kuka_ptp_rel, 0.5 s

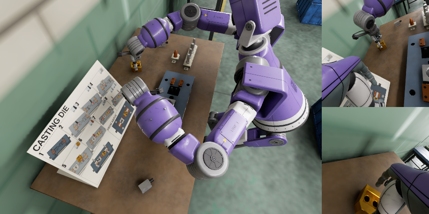R joints 130 -1 -114 54 78 -92 117, 649 -41 45, 0 0 -100, 47 -88 0, 49, tips 15 3 125, 15 90 126, 7 43 74, -10 40 66. L joints 121 76 -74 106 106 -70 -20, 491 281 153, 0 0 -100, -64 77 0, 21, tips 15 -22 124, 15 -72 125, 6 -44 74, -10 -40 66. Torso joints 352. Base. Camera 240 689 792, 19 -53 -82, -95 -32 -2

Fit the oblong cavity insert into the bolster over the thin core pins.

R: PTP_REL {A1 -0.83, A2 -0.12, A3 -0.13, A4 -0.34, A5 -0.50, A6 0.47, A7 0.21}
R: GRIP(39.8)
R: SET_thumb({thumb_x 0.0, thumb_y 5.0, thumb_z 0.0})
R: SET_index({index_x 0.0, index_y -5.3, index_z 0.0})
L: GRIP(21.0)
